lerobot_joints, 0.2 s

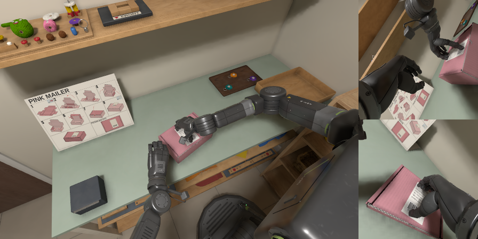R joints 65 17 -83 94 28 -81 77, 507 9 908, 4 -1 -100, 100 2 4, 77, tips 13 1 125, 21 92 125, 5 94 126, -12 93 122, -28 94 107. L joints 57 68 -89 120 126 26 -84, 477 175 990, 76 -20 -62, -36 67 -65, 22, tips 15 -28 124, 21 -66 125, 4 -65 125, -12 -66 122, -27 -68 110. Torso joints 355. Base. Camera 156 289 1640, 48 -35 -80, -64 -77 -4
{"right_j1.pos": 65.3, "right_j2.pos": 16.5, "right_j3.pos": -83.0, "right_j4.pos": 93.9, "right_j5.pos": 27.7, "right_j6.pos": -81.2, "right_j7.pos": 76.9, "right_grip.pos": 80, "right_thumb_x.pos": 13.1, "right_thumb_y.pos": 1.2, "right_thumb_z.pos": 124.9, "right_index_x.pos": 20.8, "right_index_y.pos": 92.0, "right_index_z.pos": 125.3, "right_middle_x.pos": 4.7, "right_middle_y.pos": 93.7, "right_middle_z.pos": 125.6, "right_ring_x.pos": -12.4, "right_ring_y.pos": 93.0, "right_ring_z.pos": 122.1, "right_little_x.pos": -27.7, "right_little_y.pos": 94.3, "right_little_z.pos": 107.3, "left_j1.pos": 57.1, "left_j2.pos": 68.0, "left_j3.pos": -89.2, "left_j4.pos": 120.4, "left_j5.pos": 125.9, "left_j6.pos": 25.5, "left_j7.pos": -83.9, "left_grip.pos": 23, "left_thumb_x.pos": 15.0, "left_thumb_y.pos": -28.0, "left_thumb_z.pos": 124.3, "left_index_x.pos": 21.3, "left_index_y.pos": -65.5, "left_index_z.pos": 125.4, "left_middle_x.pos": 3.9, "left_middle_y.pos": -65.4, "left_middle_z.pos": 125.4, "left_ring_x.pos": -11.9, "left_ring_y.pos": -65.8, "left_ring_z.pos": 121.6, "left_little_x.pos": -27.1, "left_little_y.pos": -67.9, "left_little_z.pos": 109.6, "t1.pos": 354.5, "forward.pos": 0.0, "left.pos": 0.0, "turn_left.pos": 0.0}

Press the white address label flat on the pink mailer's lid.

{"right_j1.pos": 64.9, "right_j2.pos": 19.7, "right_j3.pos": -83.3, "right_j4.pos": 95.8, "right_j5.pos": 28.4, "right_j6.pos": -79.5, "right_j7.pos": 76.4, "right_grip.pos": 62, "right_thumb_x.pos": 15.1, "right_thumb_y.pos": 16.2, "right_thumb_z.pos": 125.9, "right_index_x.pos": 20.8, "right_index_y.pos": 83.0, "right_index_z.pos": 126.3, "right_middle_x.pos": 3.7, "right_middle_y.pos": 88.7, "right_middle_z.pos": 125.6, "right_ring_x.pos": -12.3, "right_ring_y.pos": 92.3, "right_ring_z.pos": 122.0, "right_little_x.pos": -27.7, "right_little_y.pos": 94.4, "right_little_z.pos": 107.6, "left_j1.pos": 57.2, "left_j2.pos": 67.8, "left_j3.pos": -89.3, "left_j4.pos": 120.3, "left_j5.pos": 126.2, "left_j6.pos": 25.6, "left_j7.pos": -84.2, "left_grip.pos": 23, "left_thumb_x.pos": 14.9, "left_thumb_y.pos": -27.5, "left_thumb_z.pos": 124.7, "left_index_x.pos": 21.2, "left_index_y.pos": -65.8, "left_index_z.pos": 125.5, "left_middle_x.pos": 3.9, "left_middle_y.pos": -65.4, "left_middle_z.pos": 125.8, "left_ring_x.pos": -11.9, "left_ring_y.pos": -65.9, "left_ring_z.pos": 121.6, "left_little_x.pos": -27.0, "left_little_y.pos": -68.1, "left_little_z.pos": 109.6, "t1.pos": 354.7, "forward.pos": 0.0, "left.pos": 0.0, "turn_left.pos": 0.0}
